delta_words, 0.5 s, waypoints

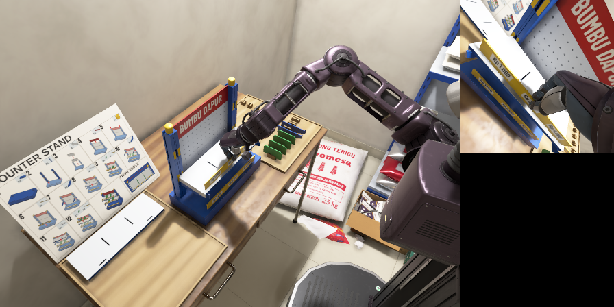R 8 697 660, 9 99 9, -88 3 47, 0, tips 13 32 105, 18 44 106, 3 44 104, -11 41 102, -23 41 92. Base. Camera 873, 0 72 70, 100 0 0

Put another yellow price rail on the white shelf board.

R right 1 down 1 near 1 tipaway 1 tipleft 1t499512496i500497498m500500500r501498499l500501500 B500500500
